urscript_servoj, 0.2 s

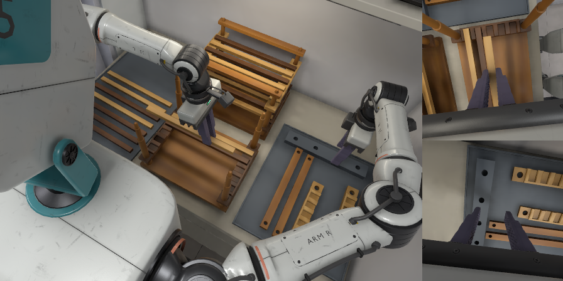R joints 101 44 -115 57 -74 80 -79, 579 -410 97, 0 0 -100, -100 1 0, 53. L joints 103 11 -98 97 -76 72 -7, 402 -63 151, 0 -20 -98, -100 1 0, 15. Torso joints 340. Base. Camera 23 -248 846, 46 22 -86, 48 -88 4
servoj([1.7624, 0.7638, -2.0020, 0.9972, -1.2942, 1.4025, -1.3833]) # right
rq_move(150) # right
servoj([1.8015, 0.1994, -1.7030, 1.6852, -1.3290, 1.2634, -0.1229]) # left
rq_move(226) # left
set_torso([0.340])
set_base([0.000, 0.000, 0.0000])

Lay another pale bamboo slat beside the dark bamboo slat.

servoj([1.7557, 0.0786, -1.7282, 1.5976, -1.3736, 1.2186, -0.0895]) # left
rq_move(255) # left
set_base([0.000, 0.000, -0.0002])
